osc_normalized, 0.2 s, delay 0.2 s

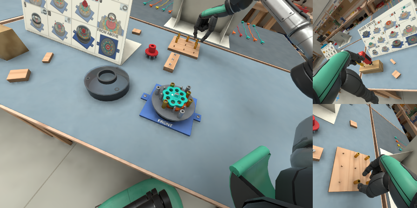R 651 -495 867, 0 0 -100, 93 38 0, 11, tips 15 28 124, 15 66 126, 6 43 74, -10 40 66, -21 39 59. L 530 256 1114, 17 -6 -98, -92 34 -18, 96, tips 15 12 123, 21 -106 124, 4 -106 125, -13 -107 122, -28 -104 102. Base. Head -26 35. Camera 234 -39 1085, 47 -36 -80, -41 -90 16

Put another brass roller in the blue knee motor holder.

[0.001, 0.000, -0.094, 0.000, 0.000, 0.000, 0.76, 0.000, 0.000, 0.000, 0.000, 0.000, 0.000, 0.000, 0.000, 0.000, 0.000, 0.000, 0.000, 0.000, 0.000, 0.000, 0.000, 0.000, 0.000, 0.000, 0.000, 0.000, -1.00, 0.000, 0.000, 0.000, 0.000, 0.000, 0.000, 0.000, 0.000, 0.000, 0.000, 0.000, 0.000, 0.000, 0.000, 0.000, 0.000, 0.000, 0.000, 0.000, 0.000]
